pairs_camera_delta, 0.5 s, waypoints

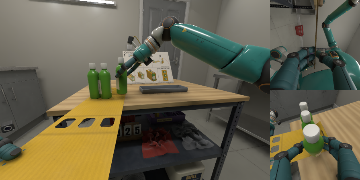R -58 -69 386, -74 59 32, 21 -25 94, 40, tips 0 -32 145, 12 24 146, -12 27 147. L -197 107 143, 100 3 -6, 1 -96 -27, 0, tips 0 8 145, 12 -6 146, -12 -6 146. Base. Head -2 15. Camera 921, 0 -97 -26

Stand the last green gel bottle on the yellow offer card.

R: position x=-18 y=+18 z=+4 rotation rx=+0.0 ry=+0.1 rz=-0.5 grip=-15 thumb thumb_x=+0 thumb_y=+16 thumb_z=-4 index index_x=+0 index_y=-10 index_z=-3 middle middle_x=+0 middle_y=-15 middle_z=-4 | L: thumb thumb_x=+0 thumb_y=-14 thumb_z=-7 index index_x=+0 index_y=+12 index_z=-5 middle middle_x=+0 middle_y=+12 middle_z=-5 | base forward=+0 left=+0 turn_left=+0.0 | head pan=-0.1 tilt=+0.0
